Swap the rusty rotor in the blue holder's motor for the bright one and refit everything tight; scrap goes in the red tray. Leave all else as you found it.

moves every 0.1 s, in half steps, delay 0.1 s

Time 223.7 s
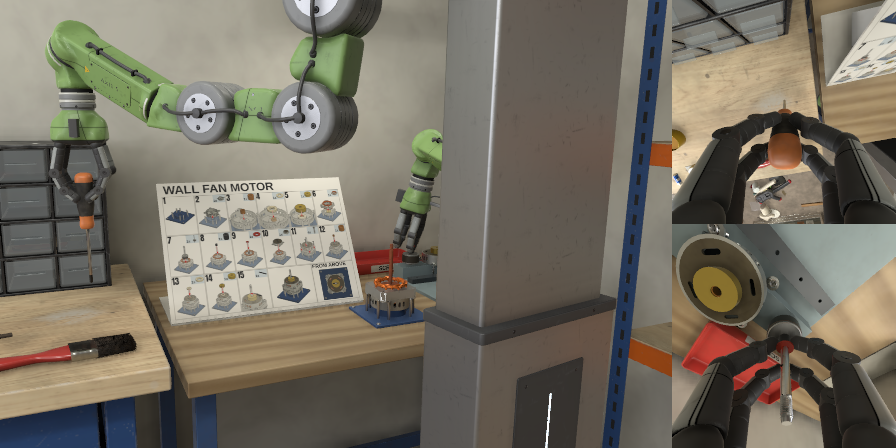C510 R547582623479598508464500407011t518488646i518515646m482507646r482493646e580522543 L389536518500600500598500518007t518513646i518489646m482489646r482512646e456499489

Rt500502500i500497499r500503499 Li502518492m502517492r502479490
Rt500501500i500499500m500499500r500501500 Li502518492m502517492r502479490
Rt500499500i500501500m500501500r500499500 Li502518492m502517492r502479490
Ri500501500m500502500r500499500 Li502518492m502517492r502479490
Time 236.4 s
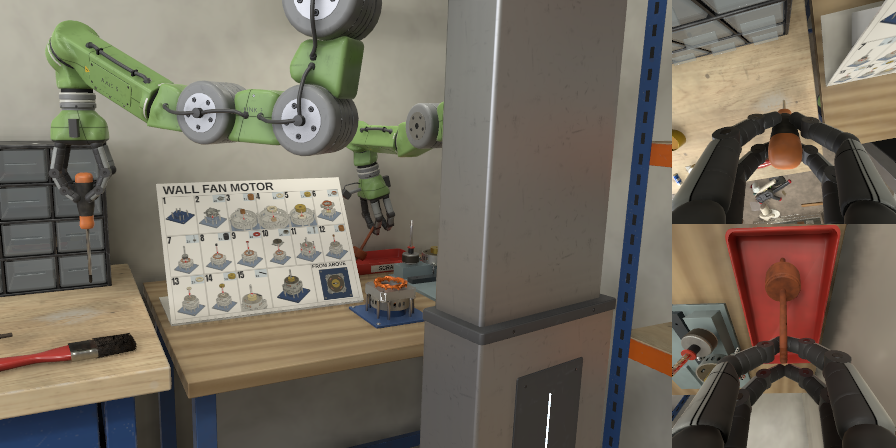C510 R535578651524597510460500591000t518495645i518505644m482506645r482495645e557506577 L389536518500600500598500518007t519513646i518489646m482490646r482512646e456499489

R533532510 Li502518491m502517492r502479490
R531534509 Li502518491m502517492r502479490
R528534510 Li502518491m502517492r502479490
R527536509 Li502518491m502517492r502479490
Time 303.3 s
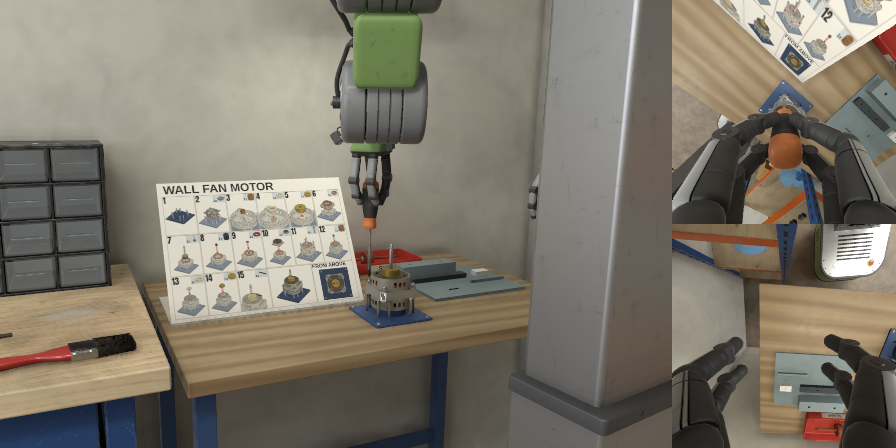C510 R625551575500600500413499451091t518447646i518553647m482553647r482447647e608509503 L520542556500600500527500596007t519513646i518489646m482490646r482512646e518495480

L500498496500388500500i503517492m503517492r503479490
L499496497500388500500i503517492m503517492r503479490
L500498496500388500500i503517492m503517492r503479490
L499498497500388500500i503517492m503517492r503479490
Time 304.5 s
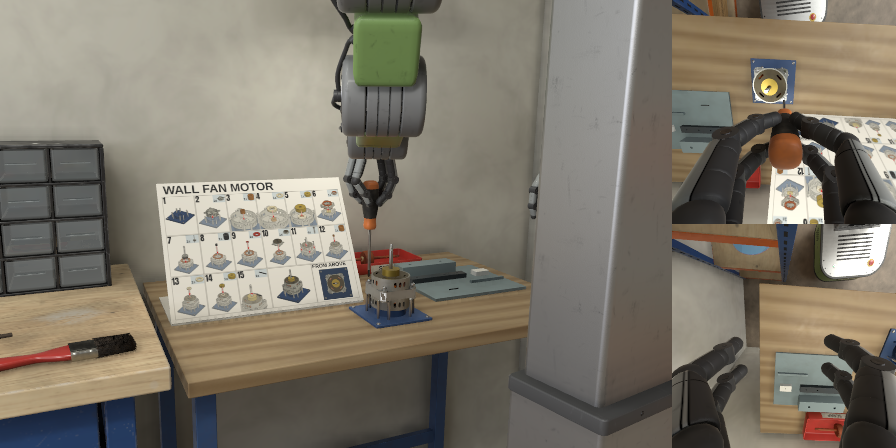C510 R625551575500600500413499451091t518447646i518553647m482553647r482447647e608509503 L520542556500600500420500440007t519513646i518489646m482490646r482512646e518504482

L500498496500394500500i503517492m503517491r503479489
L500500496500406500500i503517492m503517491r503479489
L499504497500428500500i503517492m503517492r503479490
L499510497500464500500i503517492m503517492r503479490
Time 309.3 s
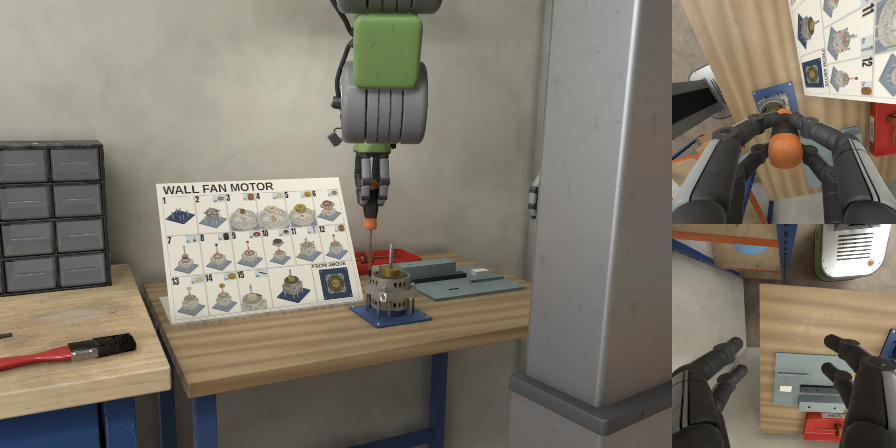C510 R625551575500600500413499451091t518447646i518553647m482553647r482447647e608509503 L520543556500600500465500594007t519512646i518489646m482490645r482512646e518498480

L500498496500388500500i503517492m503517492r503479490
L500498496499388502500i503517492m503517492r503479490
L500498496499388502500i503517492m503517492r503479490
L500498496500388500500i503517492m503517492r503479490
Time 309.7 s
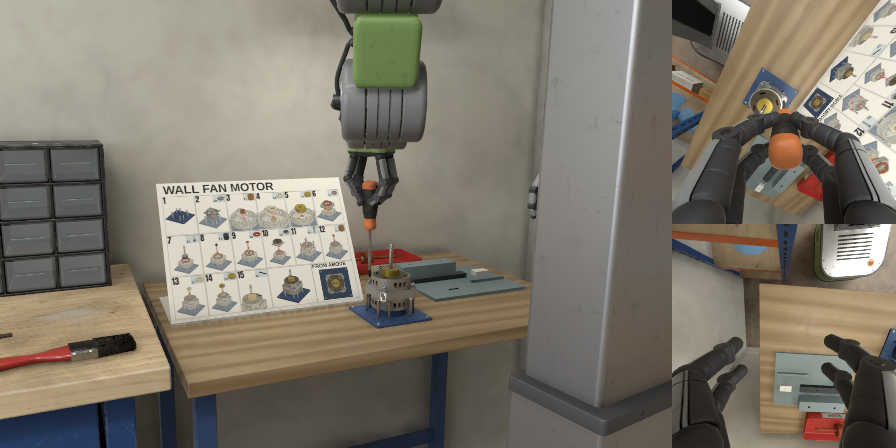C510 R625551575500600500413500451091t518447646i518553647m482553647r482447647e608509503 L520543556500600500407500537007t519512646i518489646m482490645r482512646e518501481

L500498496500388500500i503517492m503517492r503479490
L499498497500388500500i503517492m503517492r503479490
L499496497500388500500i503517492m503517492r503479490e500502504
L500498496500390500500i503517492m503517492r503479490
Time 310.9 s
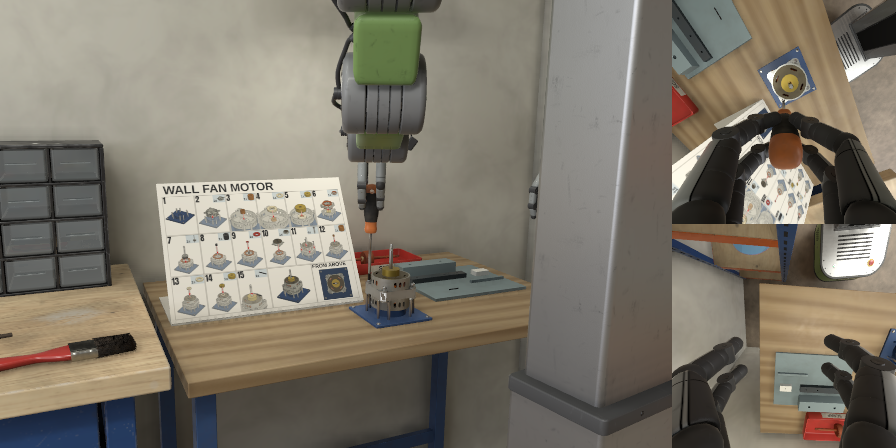C510 R625551575500600500413499451091t518447646i518553647m482553647r482447647e608509503 L521545556500600500485500401007t519512646i518489646m482490645r482512646e518505482

L498500495500534500500i503517492m503517492r503479490
Li503517492m503517492r503479490
L499500497500502500500i503517492m503517492r503479490
Li503517492m503517492r503479490
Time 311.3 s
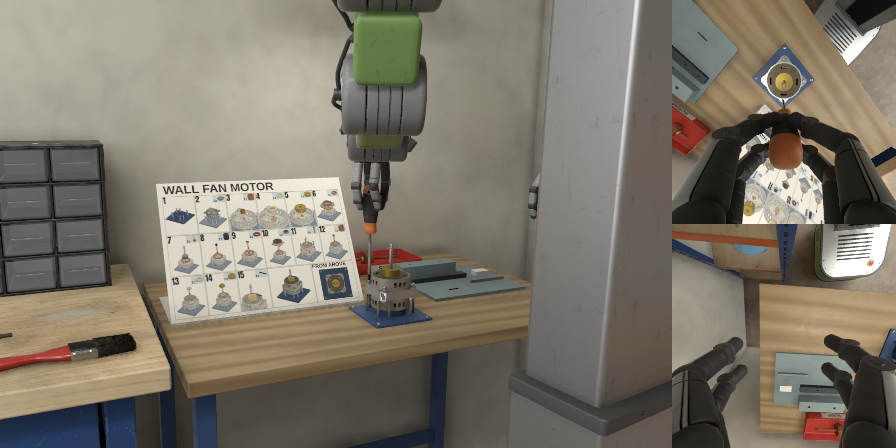C510 R625551575500600500413500451091t518447646i518553647m482553647r482447647e608509503 L521545556500600500465500406007t519512646i518489646m482490645r482512646e518505482

L500500496500514500500i503517492m503517492r503479490
L498500495500548500500i503517492m503517492r503479490
L498500495501580498500i503517492m503517492r503479490
L497500496501600498500i503517492m503517492r503479490
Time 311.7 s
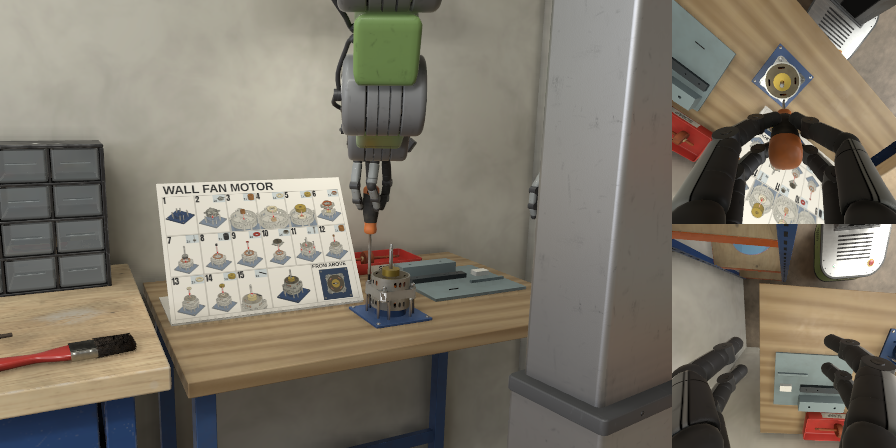C510 R625551575500600500413499451091t518447646i518553647m482553647r482447647e608509503 L520545556500600500444500417007t519512646i518489646m482490645r482512646e518504481

L499500497500610500500i503517492m503517492r503479490
L499500497500612500500i503517492m503517492r503479490
L499500497500612500500i503517492m503517492r503479490
L499500497500612500500i503517492m503517492r503479490
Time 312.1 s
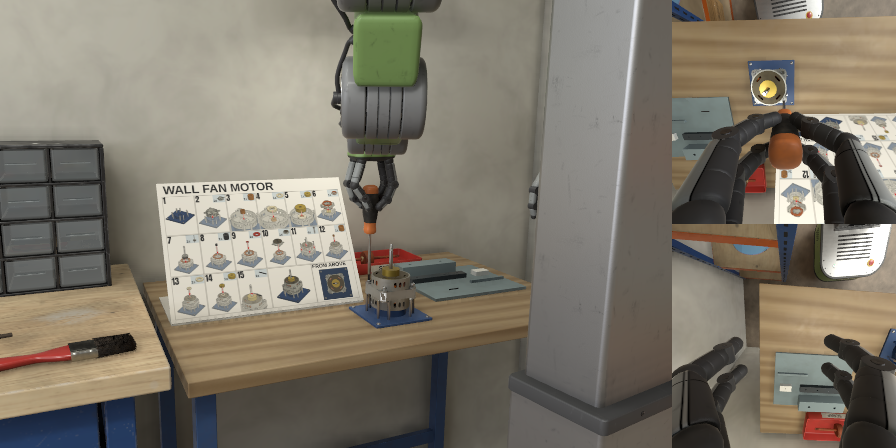C510 R625551575500600500413499451091t518447646i518553647m482553647r482447647e608509503 L520545556500600500401500483007t519512646i518489646m482490645r482512646e518501481

L500500496500604500500i503517492m503517492r503479490
L500500496501584498500i503517492m503517492r503479490
L499500497503568499500i503517492m503517492r503479490
L499500497502562501500i503517492m503517492r503479490
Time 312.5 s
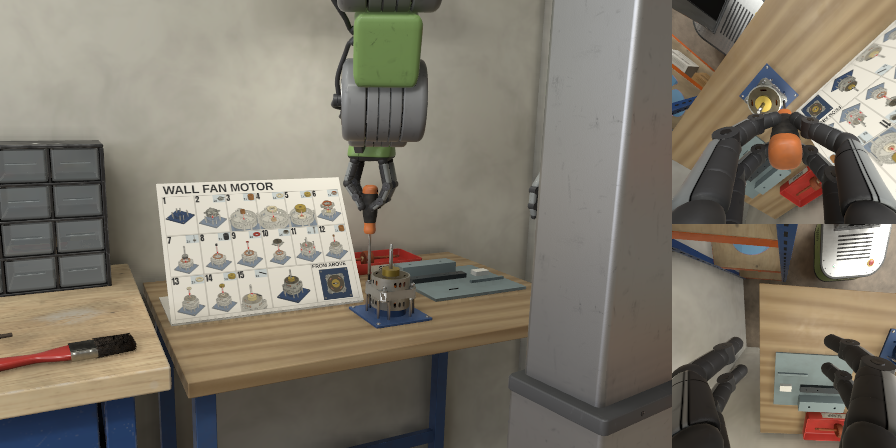C510 R625551575500600500413499451091t518447646i518553647m482553647r482447647e608509503 L520545556500600500414501550007t519512646i518489646m482490645r482512646e518499480

L499500497500560500500i503517492m503517492r503479490
L500500496500560500500i503517492m503517493r503479490e500482500
L499500497500560500500i503517492m503517492r503479490
L499500497500560500500i503517492m503517492r503479490
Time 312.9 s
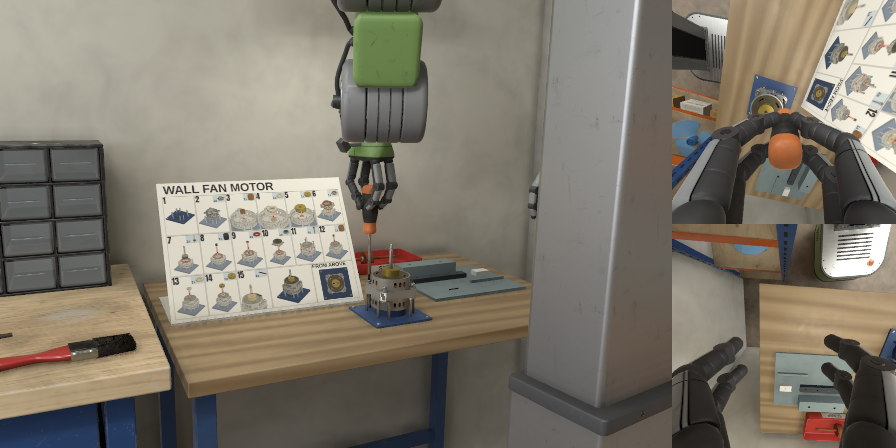C510 R625551575500600500413499451091t518447646i518553647m482553647r482447647e608509503 L520545556500600500445500583007t519512646i518489646m482490646r482512646e518496480

L499500497500550500500i503517492m503517492r503479490
L497500496500528500500i503517492m503517492r503479490
Li503517492m503517492r503479490
L500500496i503517492m503517492r503479490
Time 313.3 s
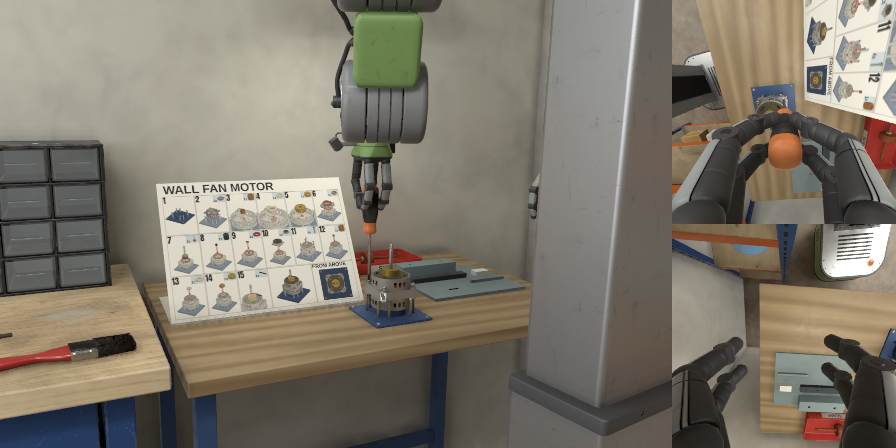C510 R625551575500600500413499451091t518447646i518553647m482553647r482447647e608509503 L520545556500600500471500596007t519512646i518489646m482490646r482512646e518494480

Li503517492m503517492r503479490
L500500496500508500500i503517492m503517492r503479490
L499500497500532500500i503517492m503517492r503479490
L499500497501550498500i503517492m503517492r503479490
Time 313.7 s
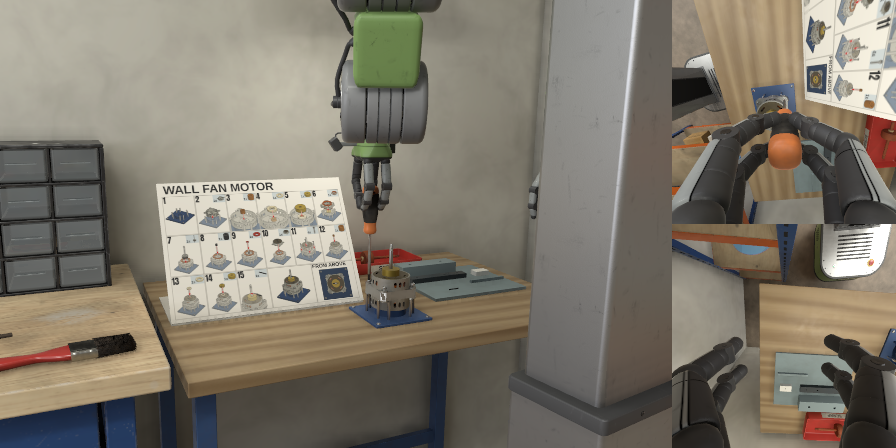C510 R625551575500600500413499451091t518447646i518553647m482553647r482447647e608509503 L520545556500600500477500597007t519512646i518489646m482490646r482512646e518494480

L499500497501558498500i503517492m503517492r503479490
L499500497502560501500i503517492m503517492r503479490
L499500497500560500500i503517492m503517492r503479490
L500500496500560500500i503517492m503517492r503479490
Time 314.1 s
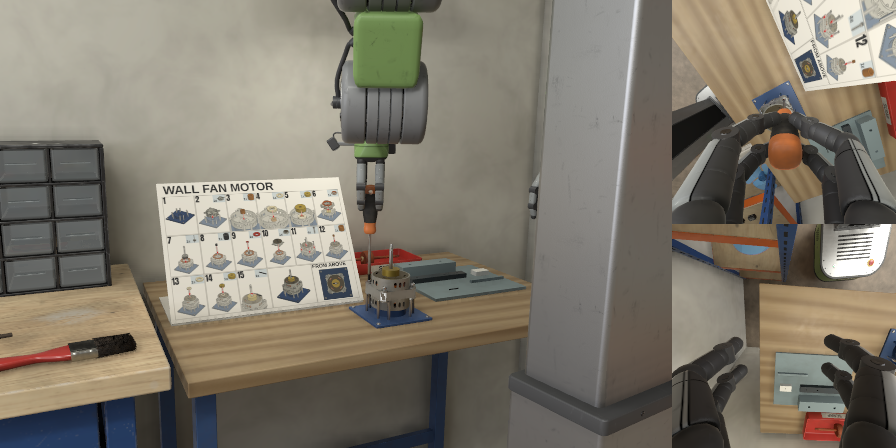C510 R625551575500600500413499451091t518447646i518553647m482553647r482447647e608509503 L520545556500600500519500598007t519512646i518489646m482490646r482512646e518492479

L499500497500562500500i503517492m503517492r503479490
L501500498500552500500t498491496i503517492m503517492r503479490
L499500497500528500500i503517492m503517492r503479490
Li503517492m503517492r503479490
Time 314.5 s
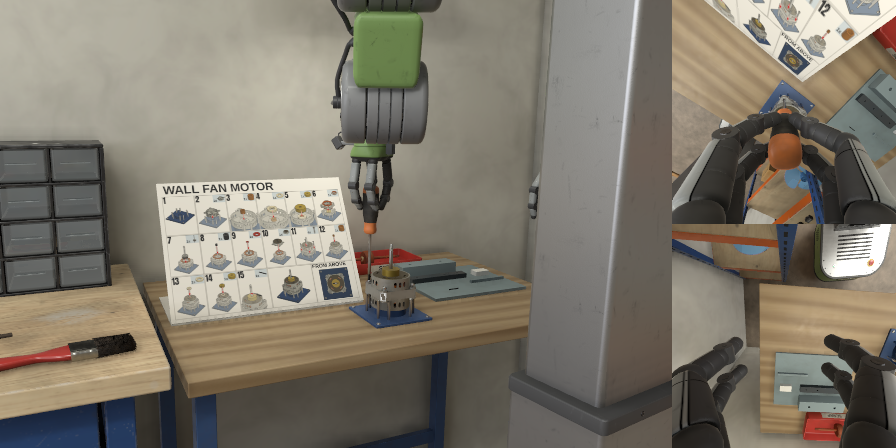C510 R625551575500600500413499451091t518447646i518553647m482553647r482447647e608509503 L520545556500600500556500583007t518512646i518489646m482490646r482512646e518490479

Li503517492m503517492r503479490
Li503517492m503517492r503479490
Li503517492m503517492r503479490
L499500497501506498500i503517492m503517492r503479490
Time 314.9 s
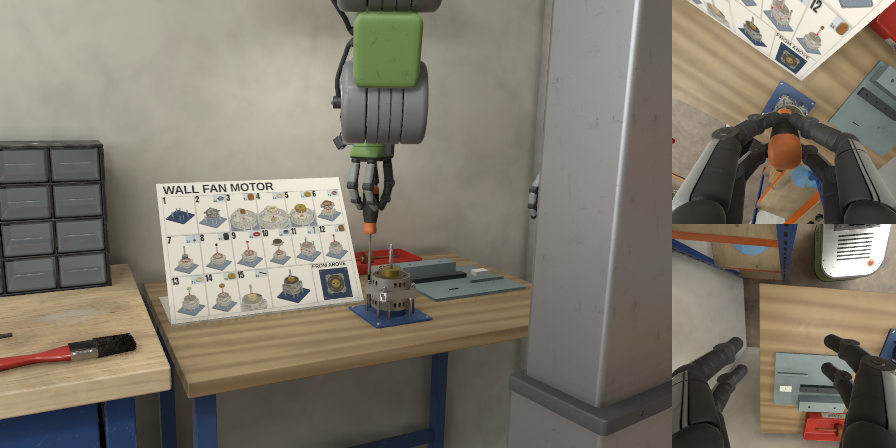C510 R625551575500600500413499451091t518447646i518553647m482553647r482447647e608509503 L520545556500600500557500582007t518512646i518489646m482489646r482512646e518490479

L499500497501528498500i503517492m503517492r503479490
L500500496500550500500i503517492m503517492r503479490
L500500496500560500500i503517492m503517492r503479490e501498503
L499500497500560500500i503517492m503517492r503479490
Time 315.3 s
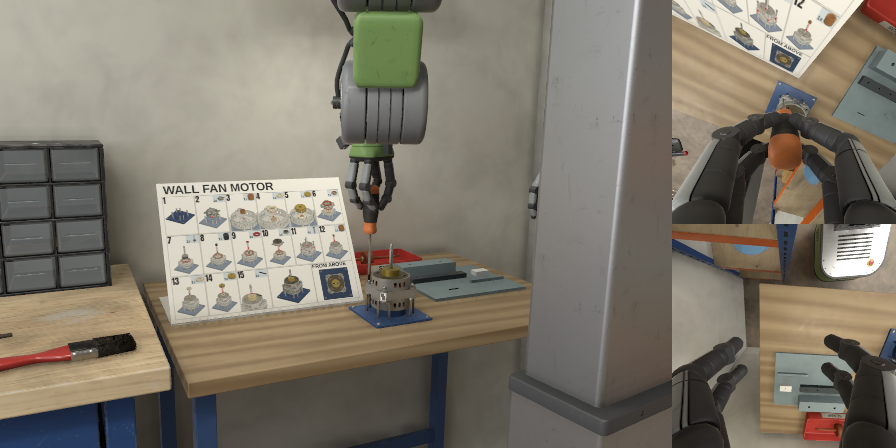C510 R625551575500600500413500451091t518447646i518553647m482553647r482447647e608509503 L520545556500600500576500565007t518512646i518489646m482490646r482512646e518490479

L499500497500560500500i503517492m503517492r503479490
Re501498503 L499500497500560500500i503517492m503517492r503479490e501506503
L500500496500560500500i503518492m503517492r503479490
L500500496501554498500i503518492m503517492r503479490
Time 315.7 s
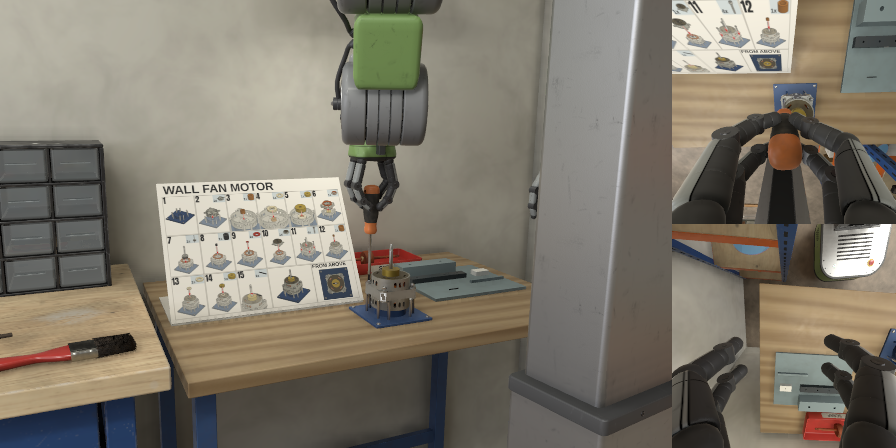C510 R625552575500600500413499451091t518447646i518553647m482553647r482447647e608509503 L520545556500600500597500526007t518512645i518489646m482490646r482512646e518490479

L500500496501532498500i503518492m503517492r503479490
L499500497i503518492m503517493r503479490
Li503518492m503517493r503479490
Li503518492m503517493r503479490
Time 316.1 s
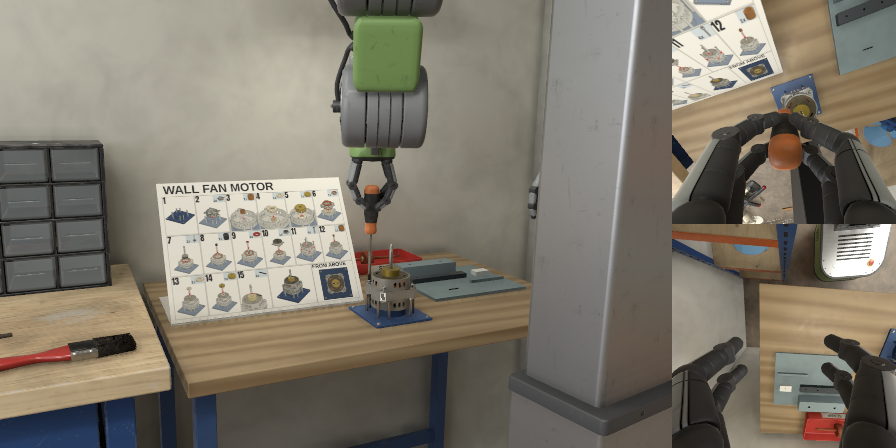C510 R625551575500600500413499451091t518447646i518553647m482553647r482447647e608509503 L521545556500600500600500507007t518512645i518489646m482490646r482512646e518489479

L499500497500506500500i503518492m503517492r503479490
L499500497500524500500i503518492m503517492r503479490
L500500496500540500500i503518492m503517492r503479490
L500500496500546500500i503518492m503516492r503479490
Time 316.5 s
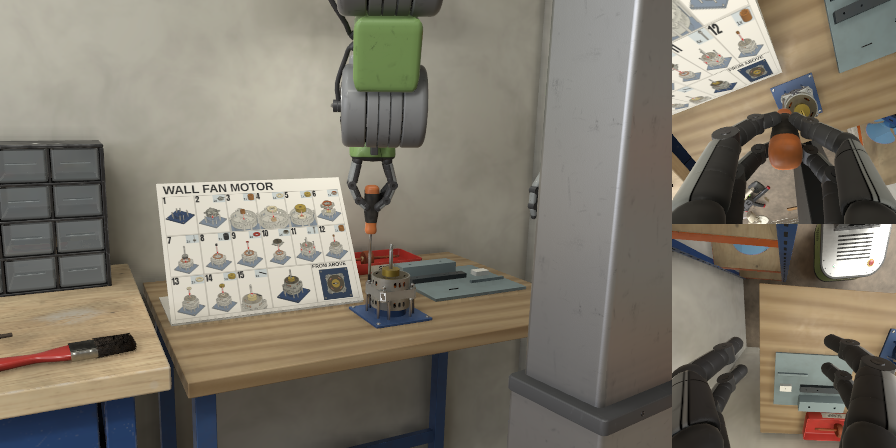C510 R625551575500600500413499451091t518447646i518553647m482553647r482447647e608509503 L521545556500600500600500496007t518512645i518489646m482490646r482512646e518489479

L500500496500542500500i503518492m503516492r503479490
L499500497500524500500i503518491m503516492r503478489
Li503518491m503516492r503478489
L499500497500502500500i503518492m503516493r503478490
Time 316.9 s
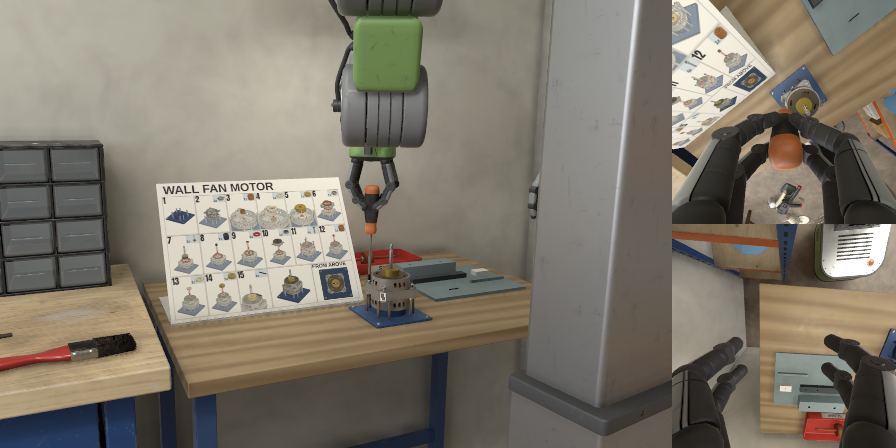C510 R625551575500600500413499451091t518447646i518553647m482553647r482447647e608509503 L521545556500600500596500473007t518512645i518489646m482490645r482513646e518488479

Li503518492m503516493r503478490
L500500496500498500500i503518492m503516493r503478490
L500498496500488500500i503518491m503516492r503478489
L499496497501480498500i503518491m503516492r503478489
L499494497501486498500i503518492m503516492r503478489
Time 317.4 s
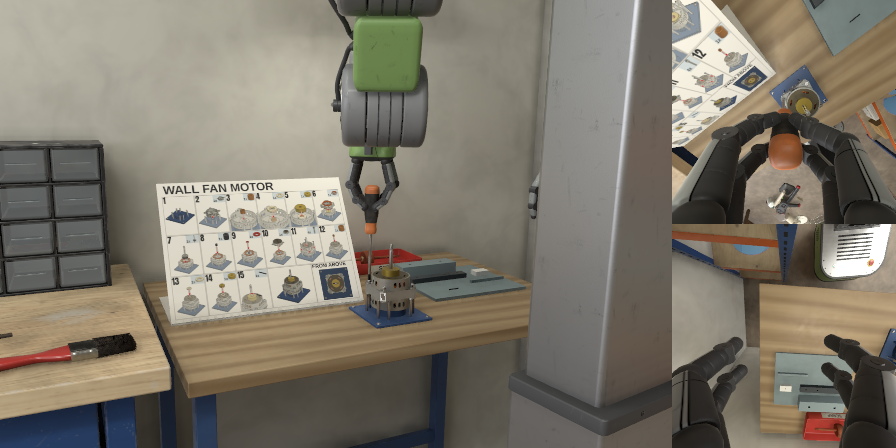C510 R625551575500600500413499451091t518447646i518553647m482553647r482447647e608509503 L521545556500600500598500479007t518512646i518489646m482490646r482512646e518488479

L497490496i503517492m503517492r503479489
L500486496i503517492m503517492r503479489
L500486496500488500500i503517492m503517492r503479489
L499486497500448500500i503517492m503517492r503479490
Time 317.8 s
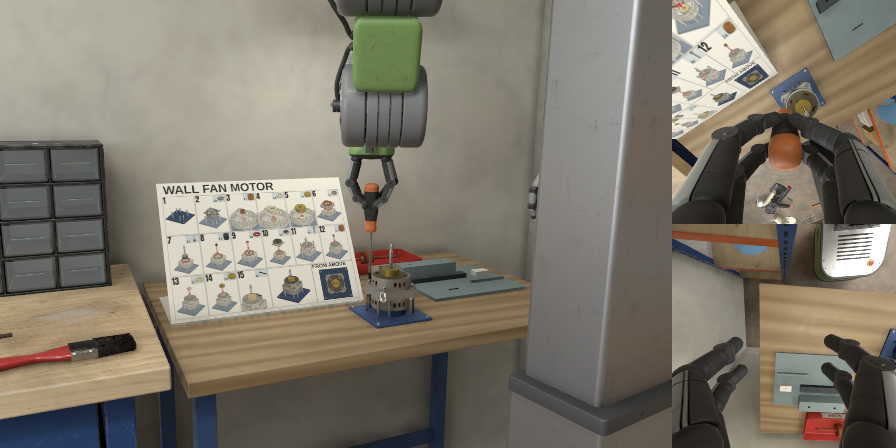C510 R625551575500600500413499451091t518447646i518553647m482553647r482447647e608509503 L521543556500600500599500484007t518513646i518489646m482490646r482512646e518487479

L499486497499412502500i503517492m503517492r503479490
L499484497499398502500i503517492m503517492r503479490
L499482497500396500500i503517492m503517492r503479490
L498480495500396500500i503517492m503517492r503479490
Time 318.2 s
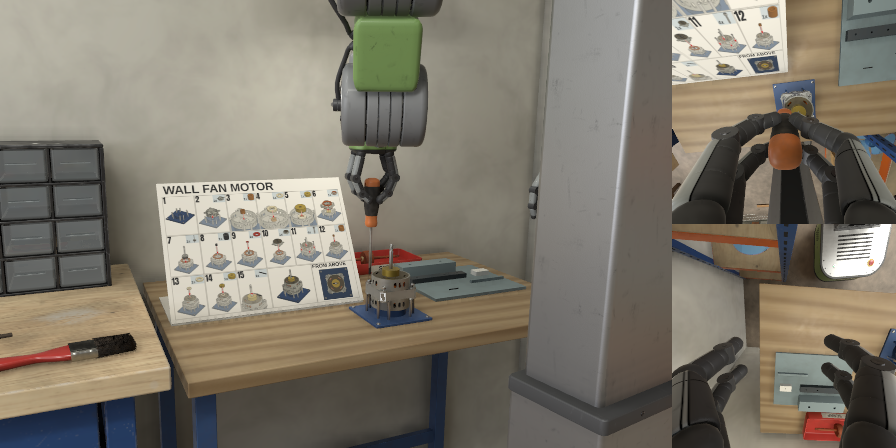C510 R625551575500600500413499451091t518447646i518553647m482553647r482447647e608509503 L521540556500600500589500545007t518513646i518489646m482490646r482512646e518489480

L499482493500396500500i503517492m503517492r503479490
L501486489500396500500i503517492m503517492r503479490
L503492486500396500500i503517492m503517492r503479490
L504496484499396502500i503517492m503517492r503479490
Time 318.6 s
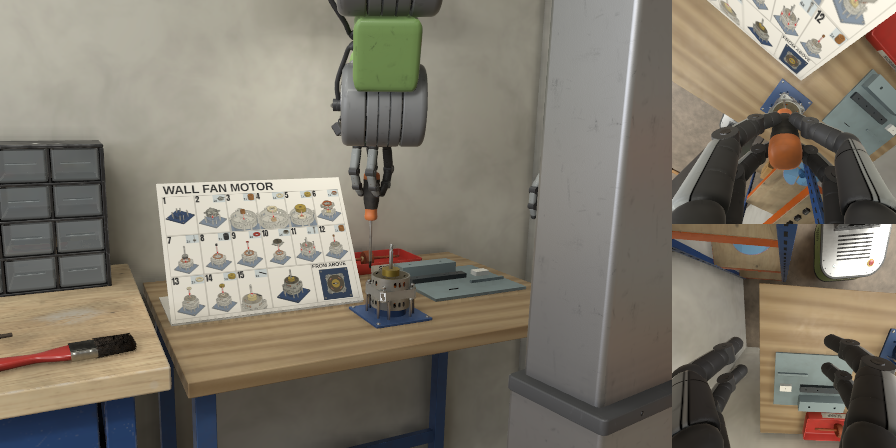C510 R625551575500600500413499451091t518447646i518553647m482553647r482447647e608509503 L521537555500600500532500595007t518513646i518489646m482490646r482512646e518493479

L507496481499396502500i503517492m503517492r503479490
L509498478500394500500i503517492m503517492r503479490
L507500477500394500500i503517492m503517492r503479490e503510486
L508498475500396500500i503517493m503517492r503479490e502496483
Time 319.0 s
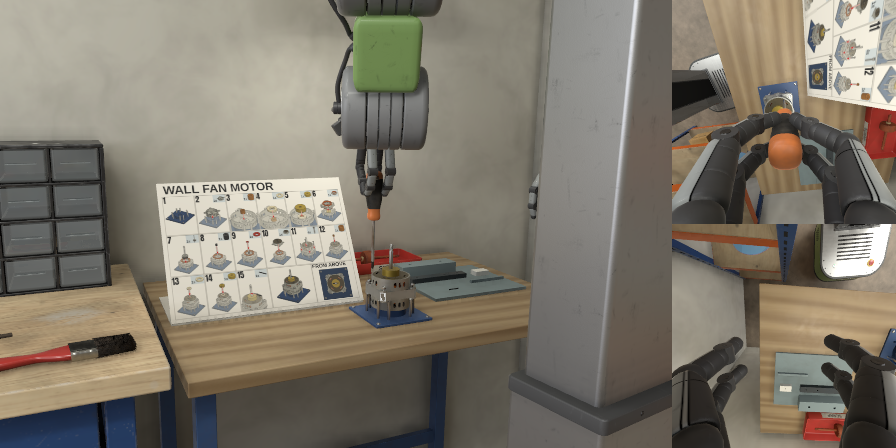C510 R625552575500600500413499451091t518447646i518553647m482553647r482447647e608509503 L522537552500600500456500590007t518513646i518489646m482490646r482512646e519497477

L509498473500396500500i503517493m503517492r503479490e503494481
L509500473498396499500i503517492m503517492r503479490e505498482
L511498474498396499500i503517492m503517492r503479490e504498484
L510498476500394500500i503517492m503517492r503479490e505498482
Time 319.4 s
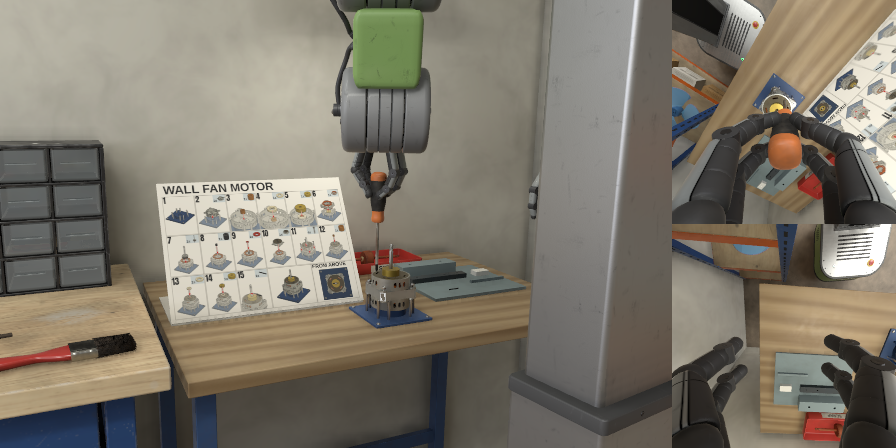C510 R625551575500600500413499451091t518447646i518553647m482553647r482447647e608509503 L525537547500600500406500534007t518513646i518489646m482490646r482512646e520497472

L507498477500394500500i503517492m503517492r503479490e505496482
L506498479500394500500i503517492m503517492r503479490e503498486
L507498481498396499500i503517492m503517492r503479490e503500490
L506500483498396499500i503517492m503517492r503479490e502500492
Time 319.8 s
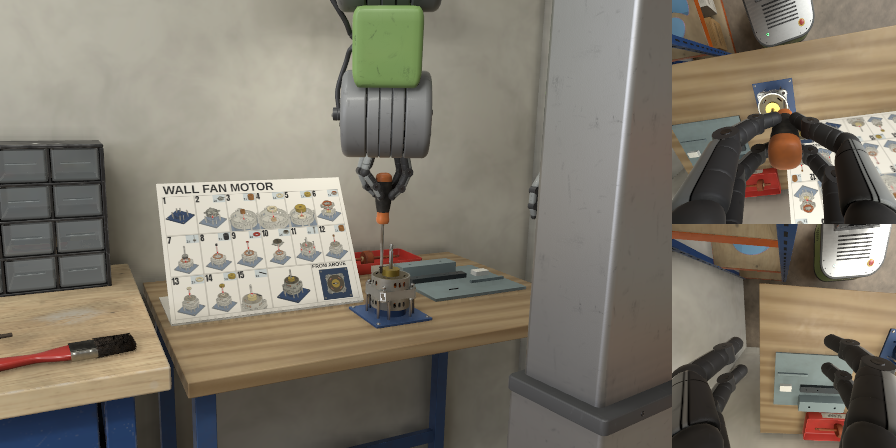C510 R625551575500600500413499451091t518447646i518553647m482553647r482447647e608509503 L527537542500600500409500457007t518513646i518489646m482490646r482512646e520497468

L505502487500394500500i503517492m503517492r503479490e501500494
L502506492500394500500i503517492m503517492r503479490e503506495
L501508494500396500500i503517492m503517492r503479490e503508499
Re501498503 L500510496500396500500i503517492m503517492r503479490e501512503
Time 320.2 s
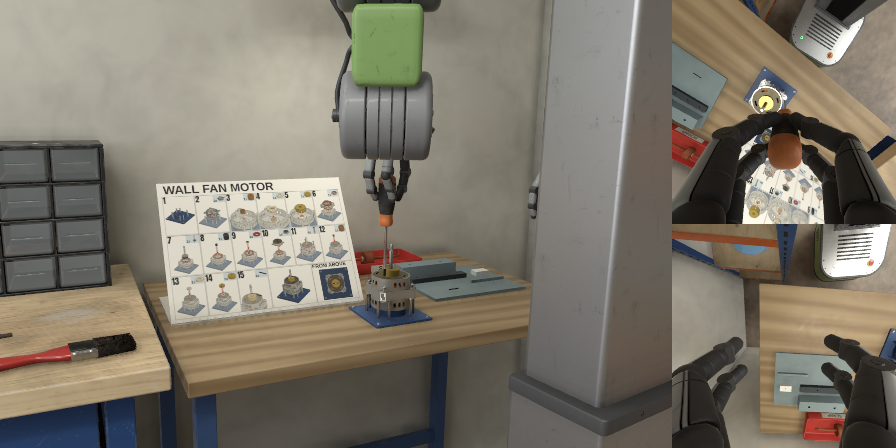C510 R625552575500600500413499451091t518447646i518553647m482553647r482447647e608509503 L527539541500600500465500406007t518513646i518489646m482490646r482512646e520498467

Re501496503 L499508497500394500500i503517492m503517492r503479490e500514504
L499506497500394500500i503517492m503517492r503479490
L499502497500408500500i503517492m503517492r503479490
L499502497500448500500i503517492m503517492r503479490
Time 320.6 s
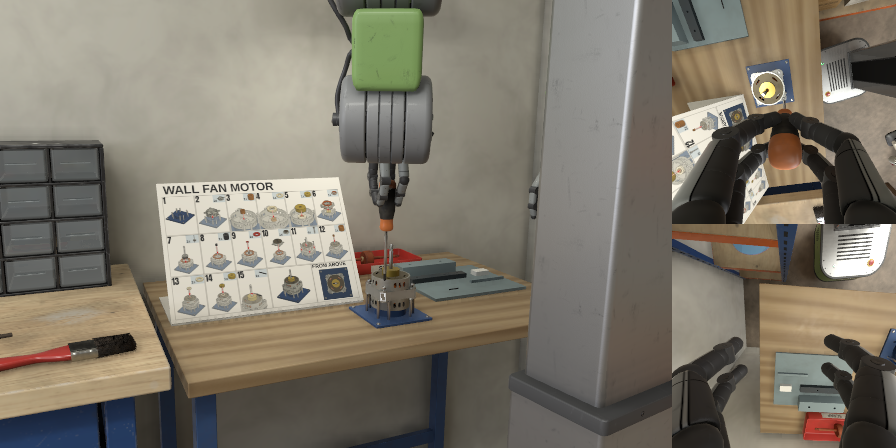C510 R625551575500600500413500451091t518447646i518553647m482553647r482447647e607509503 L528540541500600500540500408007t518513646i518489646m482490646r482512646e521502468

Lt499491497i503517492m503517492r503479490
L499498497502498501500i503517492m503517492r503479490
Li503517492m503517492r503479490
L500498496t499490496i503517492m503517492r503479490
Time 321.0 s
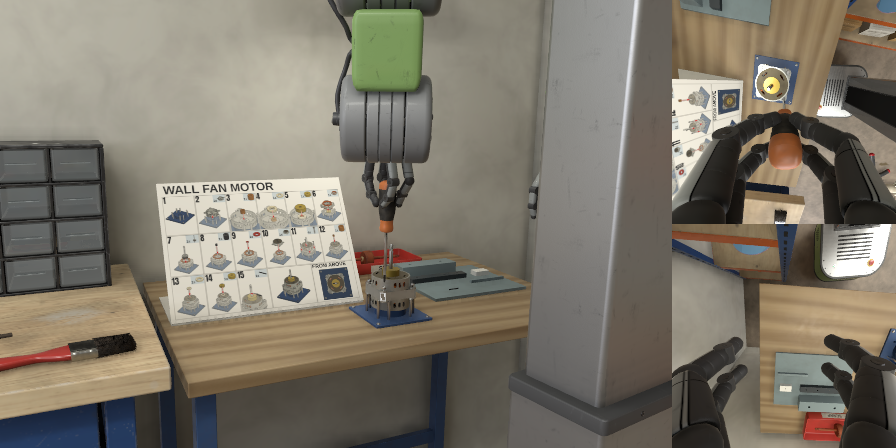C510 R625551575500600500413499451091t518447646i518553647m482553647r482447647e607509503 L527541541500600500554500416007t519513646i518489646m482490646r482512646e521503468

Li503517492m503517492r503479490
Li503517492m503517492r503479490
L499500497i503518492m503517492r503479490
L499502497i503518492m503517492r503479490
Li503518492m503517492r503479490
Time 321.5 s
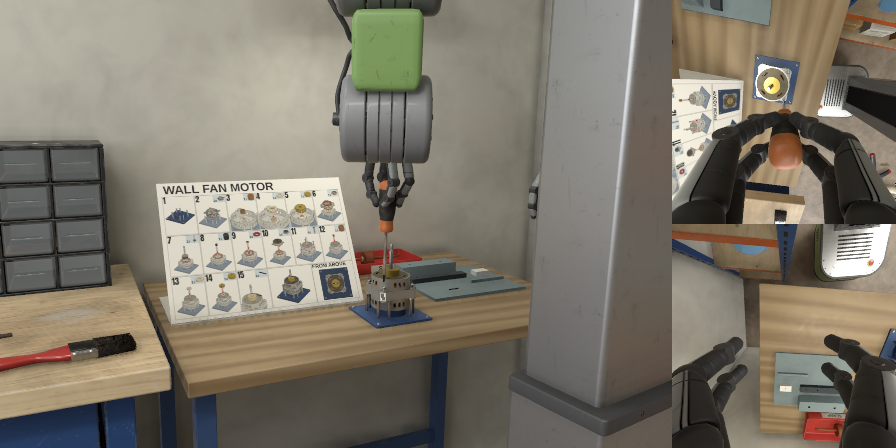C510 R625551575500600500413499451091t518447646i518553647m482553647r482447647e607509503 L528541541500600500553500415007t519512646i518489646m482490646r482512646e521503468

Li503518492m503517492r503479490
L500498496i503518492m503517492r503479490
Li503518492m503517492r503479490
L499502497i503518492m503517492r503479490
L501508498i503518492m503517492r503479490
L501510498i503518492m503517492r503479490
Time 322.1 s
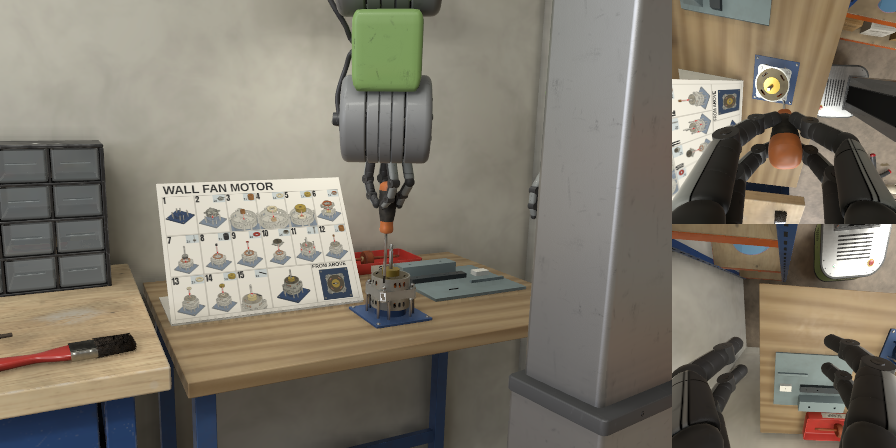C510 R625551575500600500413499451091t518447646i518553647m482553647r482447647e607509503 L528542541500600500553500415007t519512646i518489646m482490646r482512646e521504468

L499508497i503518492m503517492r503479490
L497506496i503518491m503517492r503479490
L498508495i503518491m503517492r503479490
L500506496500522500500i503518492m503517492r503479490
